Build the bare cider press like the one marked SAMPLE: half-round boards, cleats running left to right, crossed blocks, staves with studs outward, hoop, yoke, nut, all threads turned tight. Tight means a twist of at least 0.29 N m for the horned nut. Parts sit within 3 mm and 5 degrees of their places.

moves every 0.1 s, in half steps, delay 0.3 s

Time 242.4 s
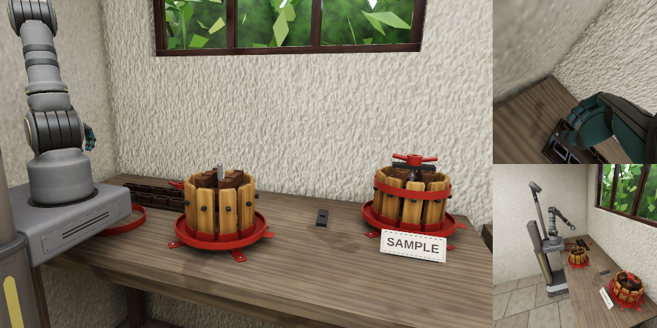C515 R357563535502600504538495592016t513525605i520554605m505553605e378469453

B497484500
B495473499
B493464499
B491455499
B489448499
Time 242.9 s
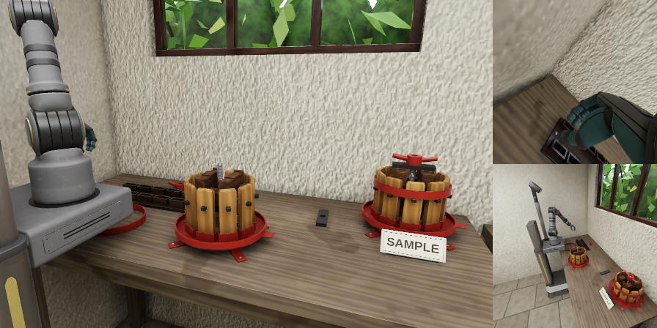C515 R359563534502600504538495592016t513525605i520554605m505553605e381469451

B488441499
B488436499
B487432499
B487429499
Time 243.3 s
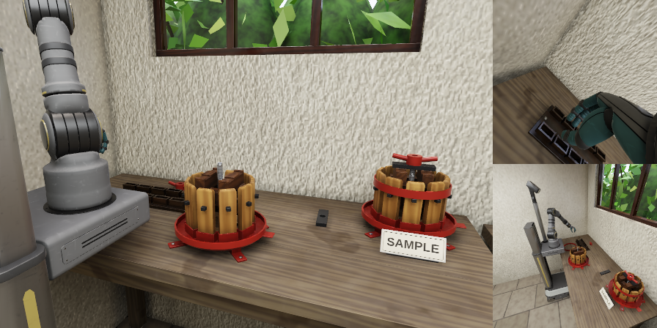C515 R375563524502600504539495592016t513525605i520554605m505553605e395469442

B486428499
B486428499
B486430499
B487433499
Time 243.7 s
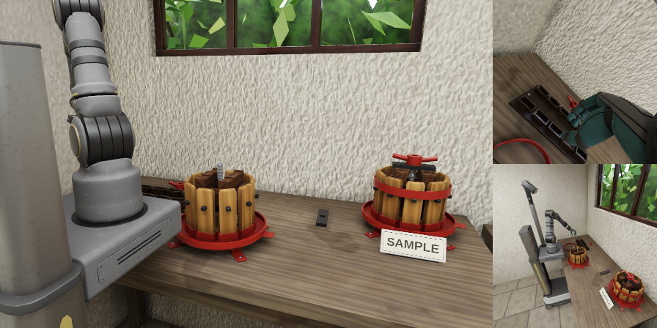C515 R398563509502600504539495592016t513525605i520554605m505553605e419469427

B488438499
B489443499
B490450499
B492458499
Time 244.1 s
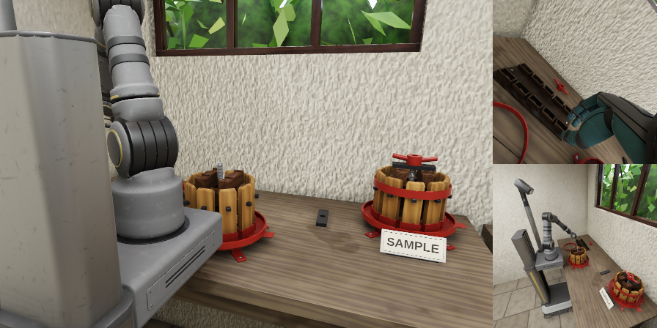C515 R423563493502600504539495592016t513525605i520554605m505553605e443469411

B494468499
B496477500
B497487500
hold
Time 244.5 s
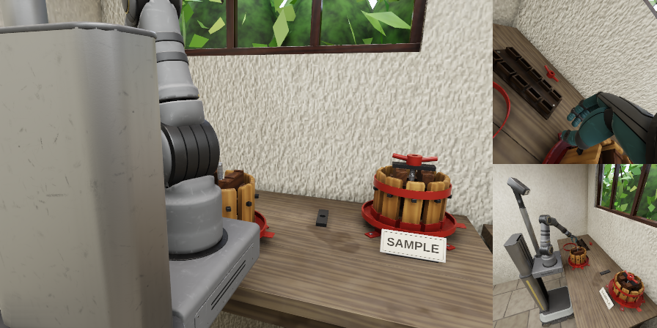C515 R440563482501600504539495592016t513525605i520554605m505553605e461469399

hold
hold
hold
hold
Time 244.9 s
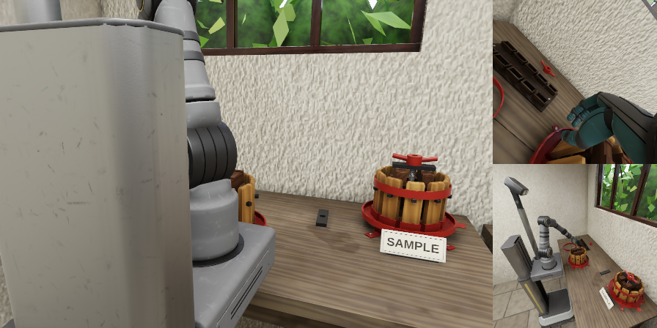C515 R447563478501600504540495592016t513525605i520554605m505553605e467469396

R488512505498506501500
R475528511497514503500
R460546518491532505500
R454556524488550508500
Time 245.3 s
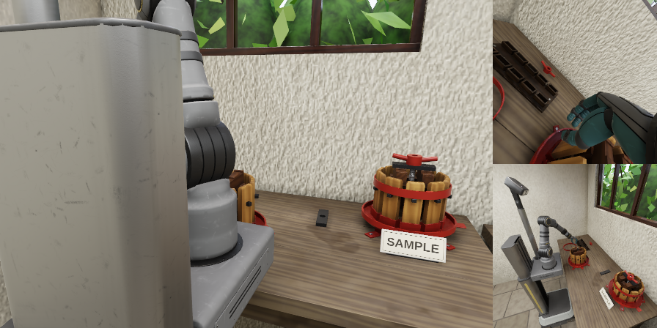C515 R447563478502600504540495592016t513525605i520554605m505553605e467469396

R450564525484566512500
R449566523482576516500
R449568520484580519500
R450566519487580522500
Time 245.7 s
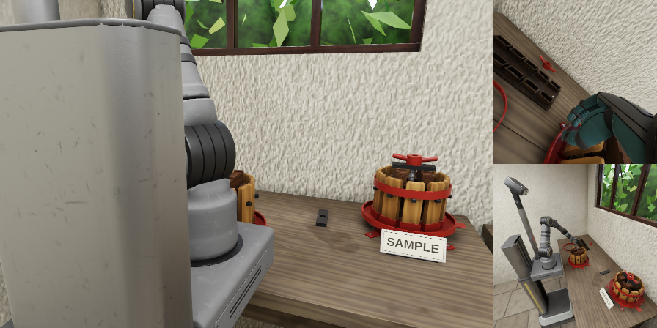C515 R441570481500600500554500584016t513525605i520554605m505553605e460474403

R450566519490580522500
R453566519491578523500
R458568518494574521500
R462568514497564521500
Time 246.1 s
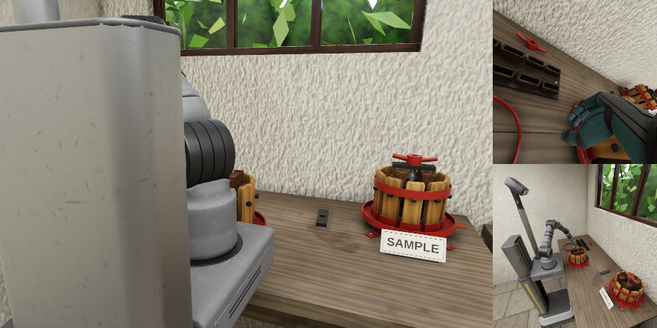C515 R431582484488599493585514550016t513525605i520554605m505553605e450487416

R472564511499546514500
R485554505501526510500
R495534504
hold
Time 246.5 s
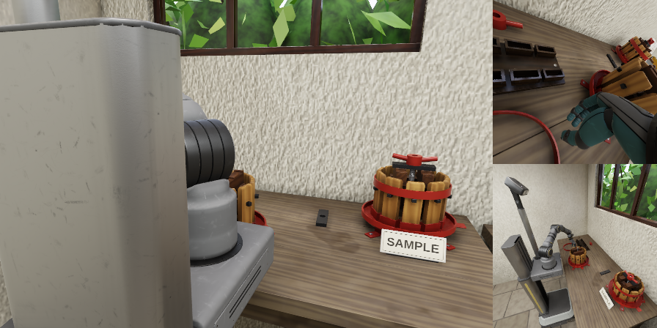C515 R423593487473596498596527508016t513525605i520554605m505553605e446501426

hold
R503498500500500500500
hold
hold
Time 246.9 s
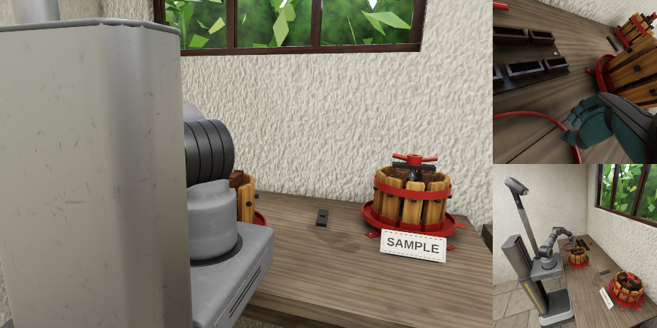C515 R420601488469595501595531497016t513525605i520554605m505553605e445507428

R502514499
R500528500t500503500i500498500m500497500
R500542500t500505500i500496500m500495500
R500542500t500505500m500495500
R502530499t500505500i500496500m500494500
Rt500505500i500496500m500494500
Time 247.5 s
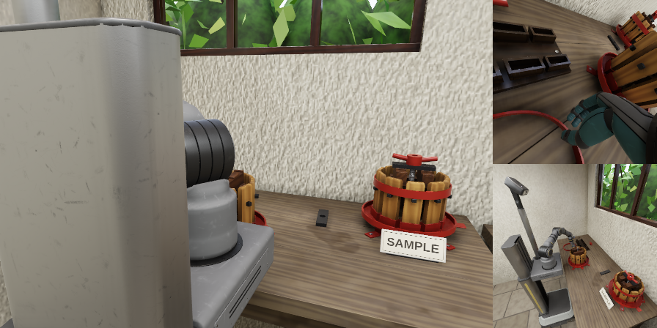C515 R420604488469595501595531497014t513526605i520553605m505552605e444509429

Rt500505500i500496500m500494500
Rt500505500i500496501
Rt500500499i500496500m500499499
Rt500502499i500496500m500498499
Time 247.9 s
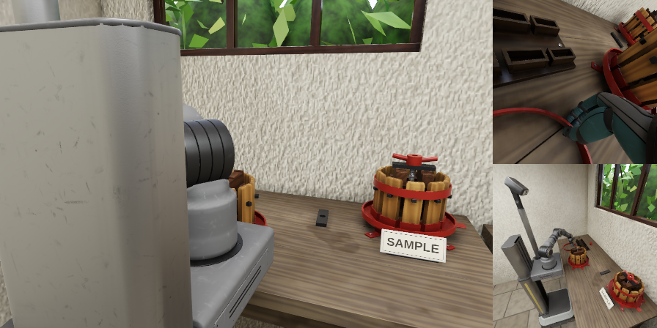C515 R420608488469595501595531497003t513532605i520548605m505546606e444513430

Rt502522491i498492496m499489494
Rt505539477i496484491m498481488
Rt508547462i494478485m496476482
Rt508546463
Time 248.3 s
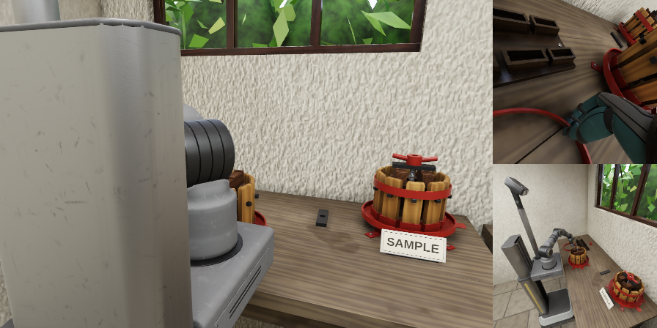C515 R420608488469595501595531497001t513531605i520545606m506544606e444513430

Ri495480487
Ri495480488
R500498500
hold
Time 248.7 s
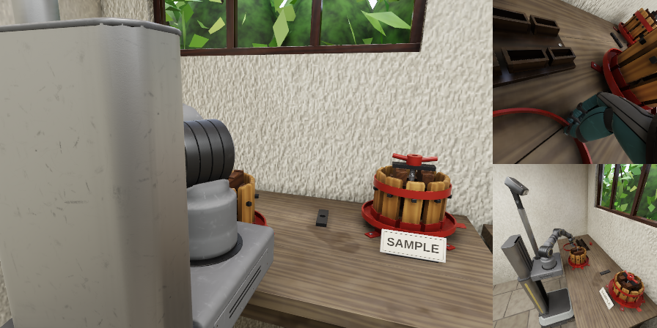C515 R420609488470595501595530497000t513534604i520543604m506543605e443513430

hold
R503476497
R510452496498502501500
R525424492499504498500
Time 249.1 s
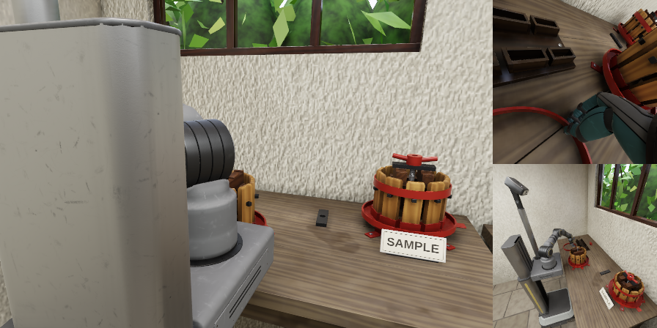C515 R420609488470595501595530497000t513534604i519543604m506544605e443513429

R542410487498506494500
R555402481498508491500
R563402478499510490500
R567406476498510489500
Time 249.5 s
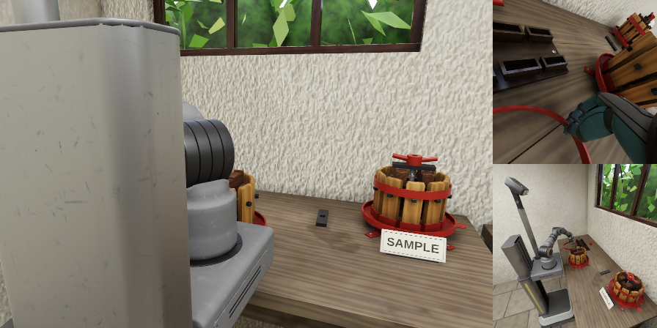C515 R422601487472596501596528495000t514534604i519543604m506544605e444508428

R568410475498510489500
R571412475496510490500
R573414474496510490500
R577418473496510490500
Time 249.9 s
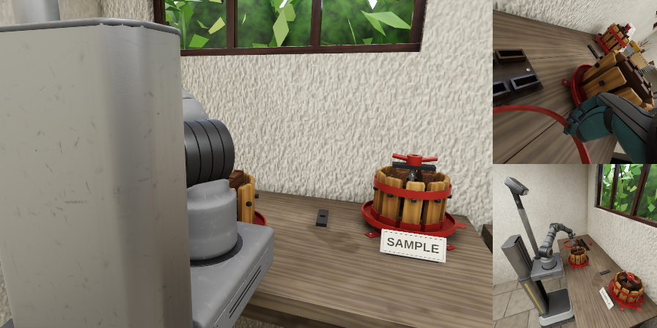C515 R432586484478597502597522490000t514534604i519543604m506544605e448495423

R580422473496510490500
R583426471496510490500
R586430471496510490500
R587434469496510490500
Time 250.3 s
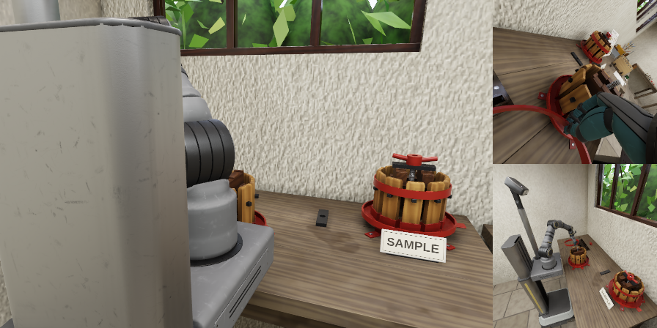C515 R446570479486599501598514484000t514534604i519543604m506544605e453485417

R590438467498510491500
R592442465498510491500
R595446466498510491500
R596450464498510491500
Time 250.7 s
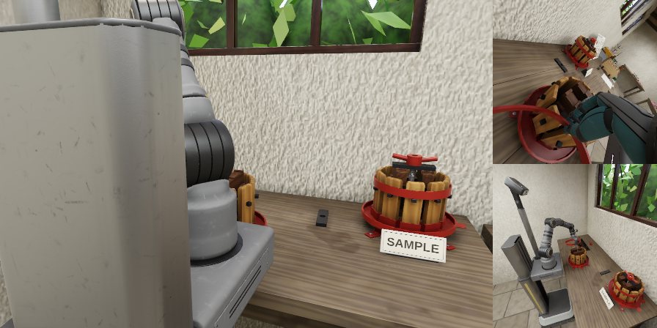C515 R460559474493600500597507477000t514534604i519543604m506544605e460478411

R598454463499510493500
R598456460499510493500
R598458460499508493500
R595464460500508494500
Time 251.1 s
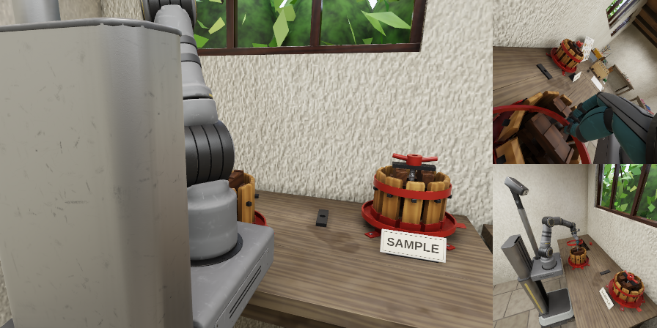C515 R477550468499600498596500472000t514534604i519543604m506544605e466472404

R589472462502508496500
R569492470
R545508479502502499500
R521514490
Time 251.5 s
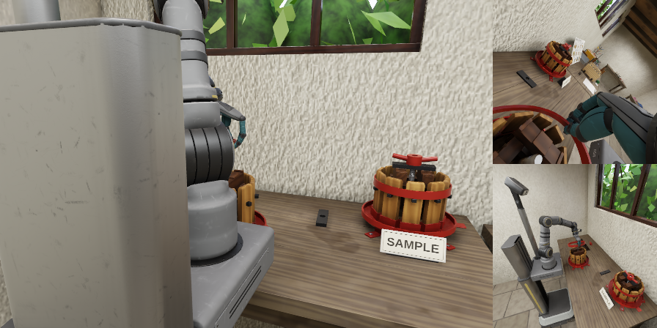C515 R494543461504600498594496467000t514534604i519543604m506544605e473468396

R507508496500500500500
hold
hold
hold
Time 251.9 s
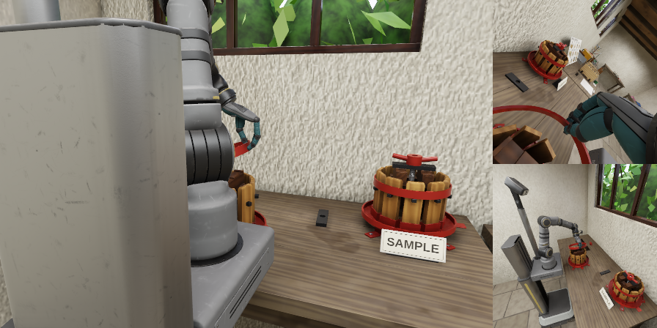C515 R501544457506600499594494465000t514534604i519543604m506544605e476467393

R503496503500496503500
R503496503497492503500
R503496503497492503500t506545464m497475482
hold
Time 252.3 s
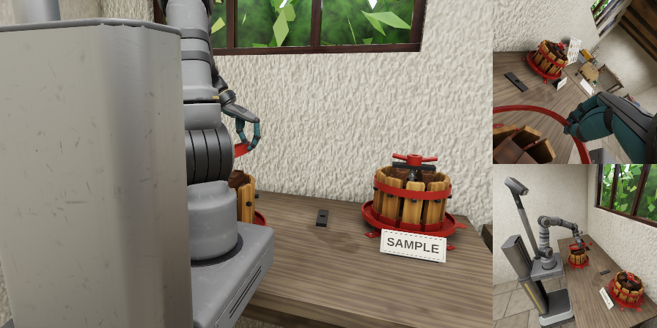C515 R501544457506600498594494465000t514534604i519543604m506544605e476467393

hold
hold
R502500499
R503506497
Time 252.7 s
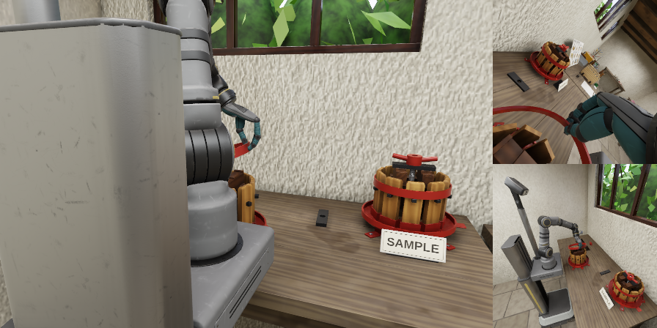C515 R501544458506600496595493469000t513534604i519543604m505544606e476467393

R503526497
R505548496
R506562498
R506564498
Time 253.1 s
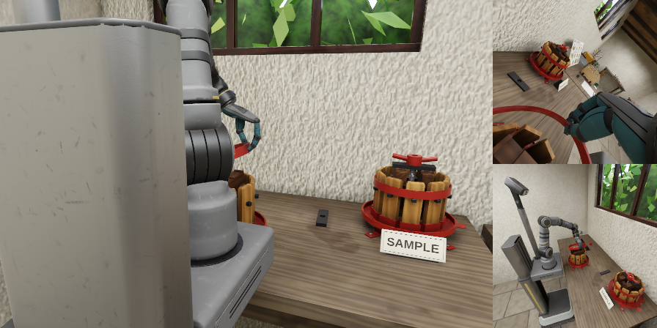C515 R501545458506600496595493469000t513534604i519543604m505543606e476467393

R503550500499500498500
R502532499498500494500
R500514500
R500504500500500497500
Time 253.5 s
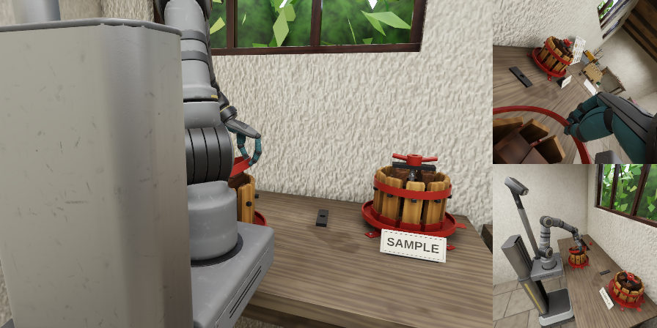C515 R502556457506600496595493469000t513534604i519543604m505543606e474469398

hold
hold
hold
R507500499
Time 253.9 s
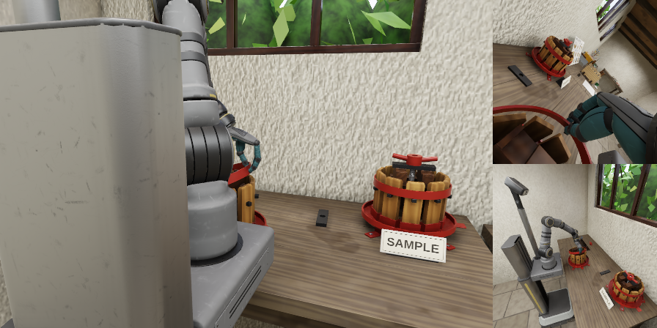C515 R502559457510599495594489469000t513534604i519543604m505543605e472470401

R511504501501498504500
R516512500504498510500
R514520498505500515500
R516530494506500519500
R516536494508500522500
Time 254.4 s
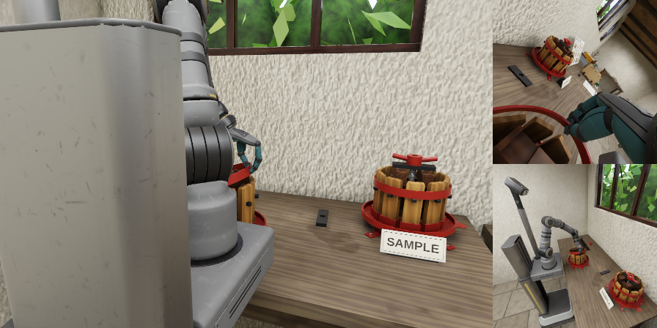C515 R503560457509599495595490469000t513534604i519543604m505543605e472470401

R516542494508500525500
R516544494509500526500
R513546494509500526500
R509546495510500523500
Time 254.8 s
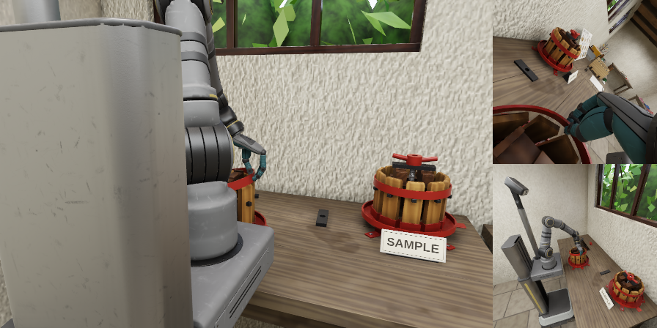C515 R505564457500600498595499469000t513534604i519543604m505543605e474470401

R506540498507500520500
R504534499506500516500
R503520500
R503512500
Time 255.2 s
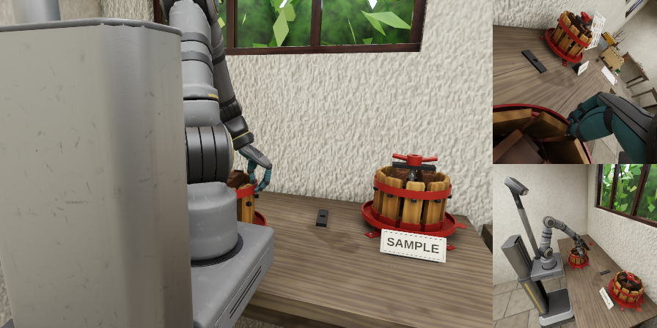C515 R506573456484599504594516470000t513534604i519543604m505542605e476470402

hold
R501504502501500502500
hold
hold
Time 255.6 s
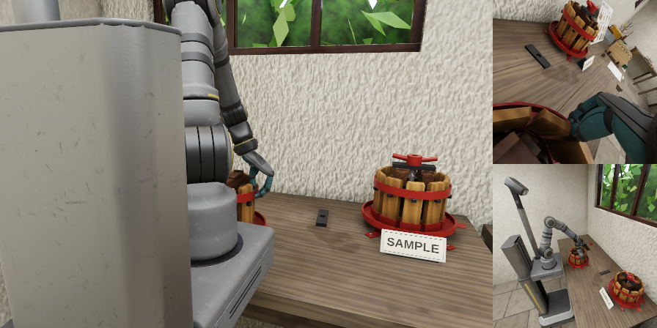C515 R507576456479598506593522470000t513534604i519543604m505542605e477470403

hold
Rt505540471i496483490m498480485
R498504501499500498500t501520492i498492497m499491495
Rt500499500i500501500m500501500
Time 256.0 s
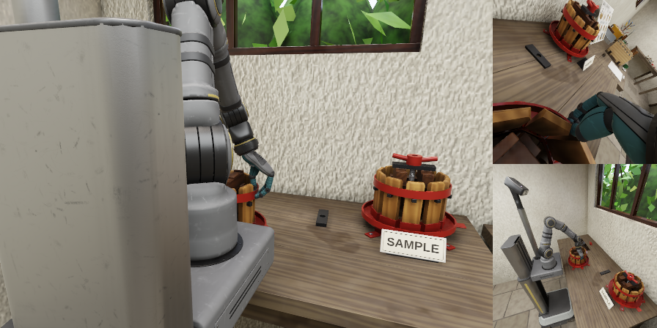C515 R507576456478597506593523470000t513534604i519543604m505542605e477470403

Ri500501500
Rt501498500i500502500m502502501
Ri500502500m500503500
Rt500496500i500504500m500505500
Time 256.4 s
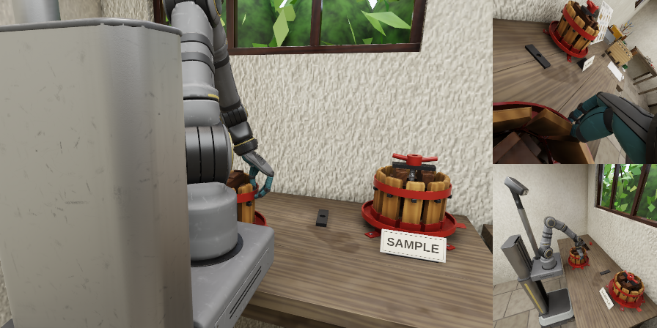C515 R507576456479598506593522470000t513533605i519544605m503542605e477470403

Rt499496499i500506500m501507499
R503498500t499496499i501504500m501505500
hold
Rt499498500
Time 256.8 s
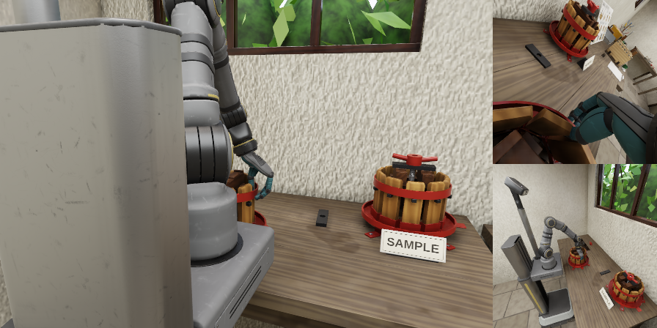C515 R506577456479598506593522470005t514530605i519548605m504547605e476471404

R501498502
R501488502t500500501
R500476500t500501500
R502468499t500502500
R502468499t500502500
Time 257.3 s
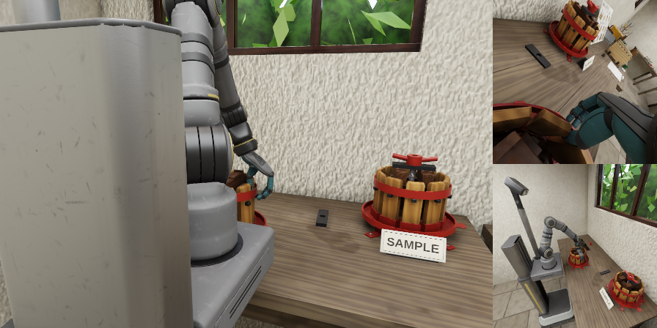C515 R506576456479598506593522470012t513526604i520551605m505550605e477471404

R503470500t500502500
R501472502
R501472502
R501474504498496501500
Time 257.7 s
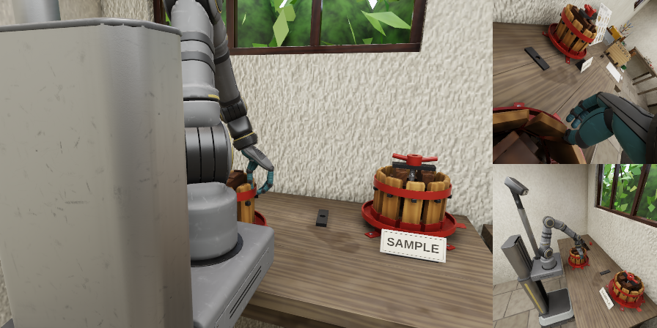C515 R506572456479598506593522470011t513527604i520551605m505550605e477469400

R502478509497492503500
R504480510496488501500
R503484513496486501500t500499500
R503486513494486500500t500502500i500499500m500497500
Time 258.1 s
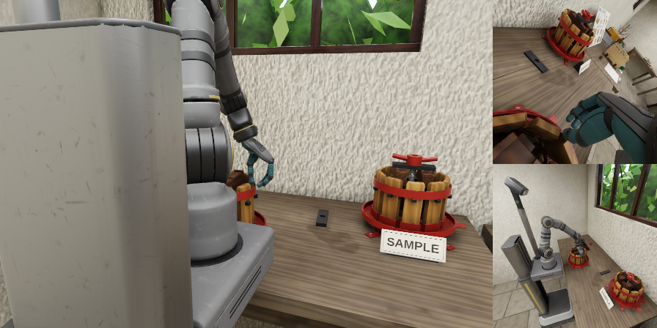C515 R506567456479598506593522471010t513528604i520551605m505550605e478468397

R503488516493482501500t500504500i500497500m500495500
R501488520491478502500
R501486526491470502500t500505500i500496500m500495500
R499486530491464502500t500504500i500496500m500495500
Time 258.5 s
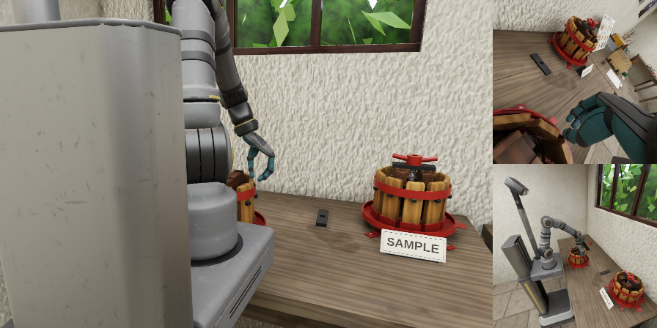C515 R507564458478598502595522477010t513528604i520551605m505550605e478468397

R495484536491450502500t500504500
R487482540490436504500t500504500i500496500
R480482544491422505500t500501500
R471484543494414505500t501513495i498495498m499493496
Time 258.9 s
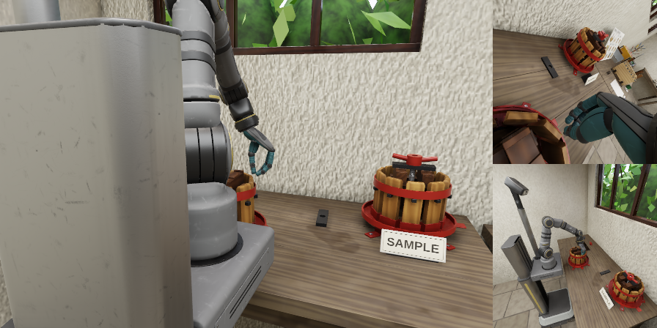C515 R507562462478597493597522492000t513533605i520547605m505544605e478469399

R465488539495410507500t504530483i496486493m498485490
R459490533497408508500t505536477i495484491m498482488
R457492527498408510500t504526485i497487494m499488493
R456494525498410510500t502516491i499492496m499492495
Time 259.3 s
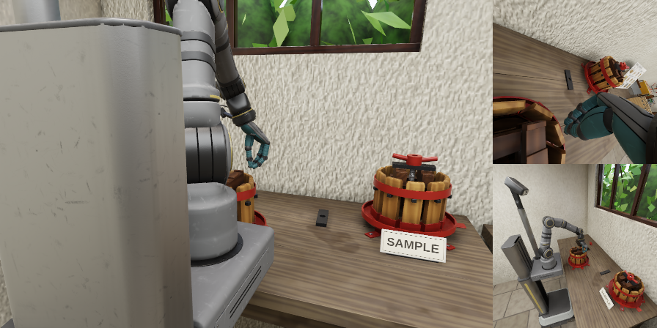C515 R503559469482596478592525532000t513536605i520543605m505542605e478469400

R452496521498408510500t500507496i499497499m499495498
R451498516498408510500t499499500i499501501m499499500
R451500511498408510500t499498500i499502501m499501501
R450500506499406508500
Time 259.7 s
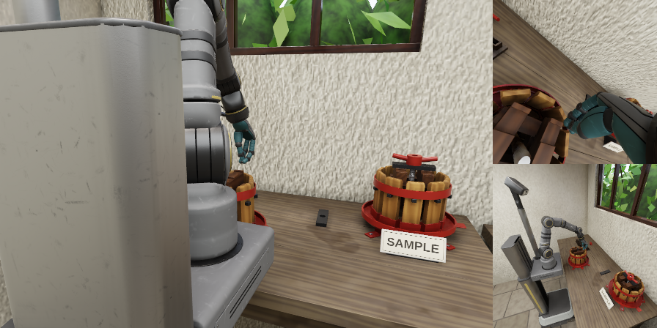C515 R496557474492595469560530574000t513542602i521542604m505540604e479468398

R449500502499406508500
R448500495499404508500i500499500
R448500489499406508500
R449500484499406508500
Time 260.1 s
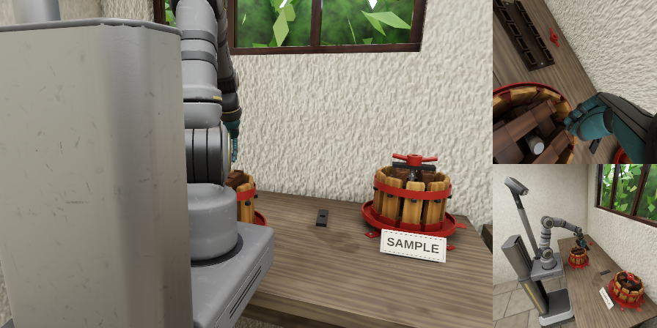C515 R488557476505594467511533594000t513538603i521545606m504541605e480468397

R449500478501406510500
R451500474502406509500i499499499
R454500468504406510500
R454500463502408511500i499499499
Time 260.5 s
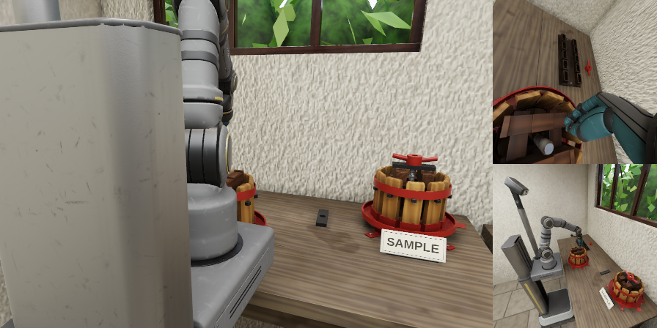C515 R479557475518595473457532584000t513538603i521545606m504541605e481468397

R455500457502408511500
R455500454499408511500i500498500
R457502453500410513500
R459506453500414513500
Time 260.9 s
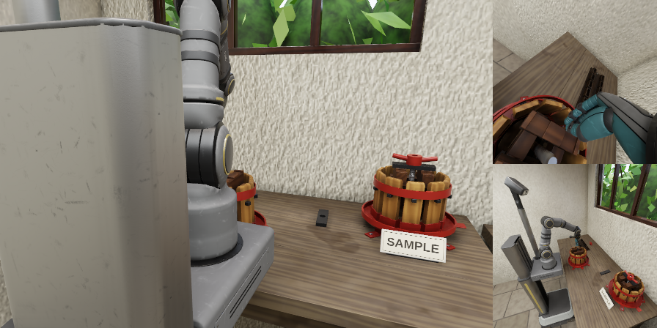C515 R470557470524596487417528549000t513538603i520545605m504541605e482468397

R466514458499428511500i499498499
R474522467499444508500
R486534481498466504500
R495538491500484503500
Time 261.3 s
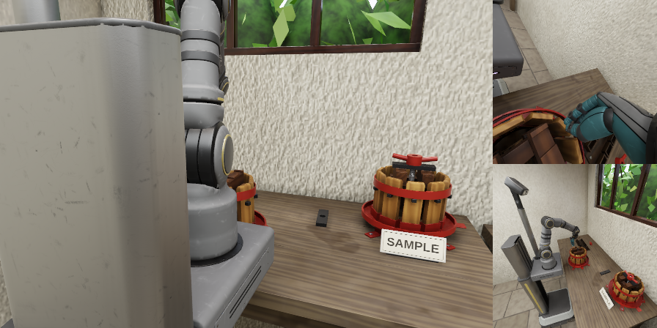C515 R463558463522598498403522505000t513538603i521544606m504541605e482468398

R500530497
hold
hold
hold
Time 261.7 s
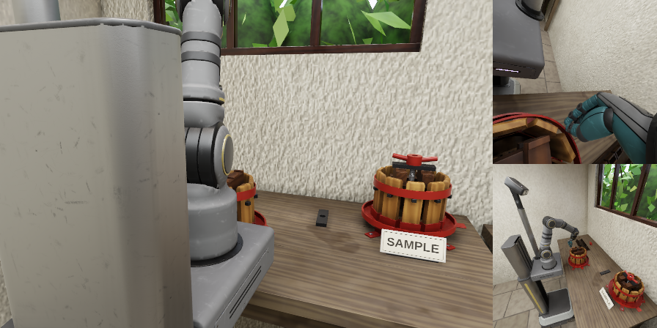C515 R458563458517598504405518473000t513538603i520544605m504541605e482469401

R503500500
R503504500
R500510500
R500512500
R500514500
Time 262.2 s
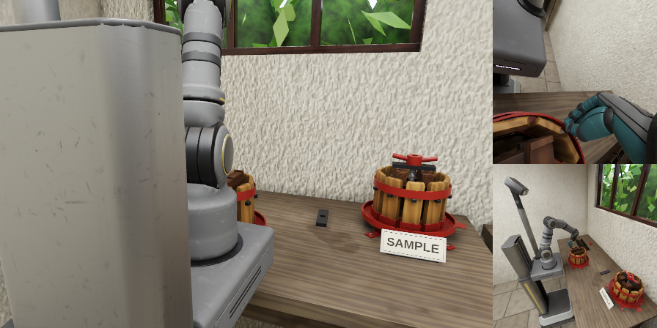C515 R458565458517598505405517473000t513538603i520544605m504541605e482470402

R502514499
R502514499
R500514500
R500516500
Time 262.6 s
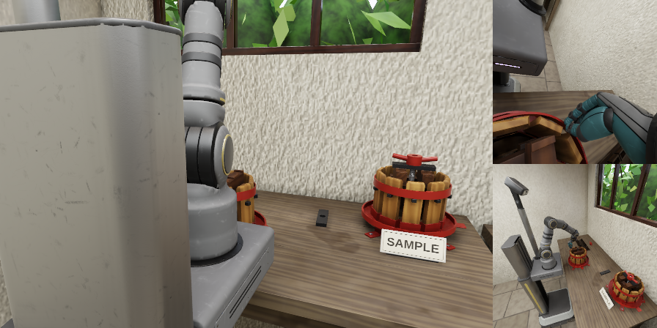C515 R458567458517598504405517473000t513538603i520544605m504541605e482470403

R500514500
R500512500t500506497i499496498m499497498
R500512500t500508497m500496498
R500510500t500509496i499496498m500496497
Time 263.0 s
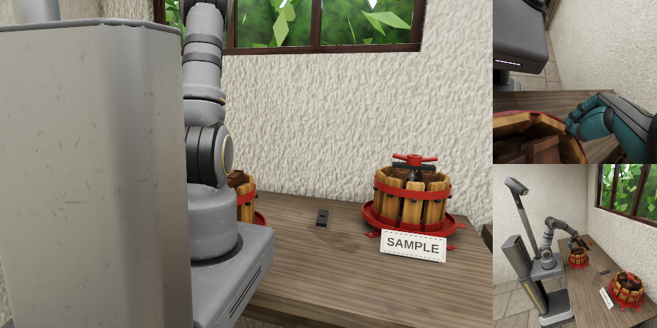C515 R458570458517598504405517473000t514538603i520543605m504541605e483471404

Rt501509497m500496498
Rt501510496i499496498m500496497
Rt502511496m501495497
Rt502512495i498495498
